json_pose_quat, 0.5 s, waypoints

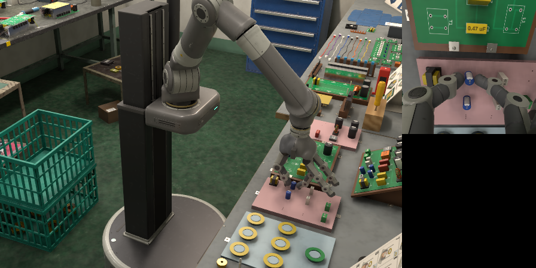R 564 -179 44, 3 0 -100, 100 1 3, 16, tips 0 -20 176, 30 124 157, 0 19 178, -30 123 159. Base. Camera 777 -1396 881, -36 79 -49, 90 43 3
{"arm": {"position": [0.564, -0.179, 0.044], "rotation": [0.012, 0.704, 0.710, 0.012], "gripper": 0.016, "thumb": [0.000, -0.020, 0.176], "index": [0.030, 0.124, 0.157], "middle": [0.000, 0.019, 0.178], "ring": [-0.030, 0.123, 0.159]}, "base": [0.000, 0.000, 0.000]}

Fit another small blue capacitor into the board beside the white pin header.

{"arm": {"position": [0.564, -0.179, 0.046], "gripper": 0.000, "thumb": [0.000, -0.013, 0.175], "index": [0.030, 0.118, 0.163], "middle": [0.000, 0.010, 0.176], "ring": [-0.030, 0.118, 0.163]}}
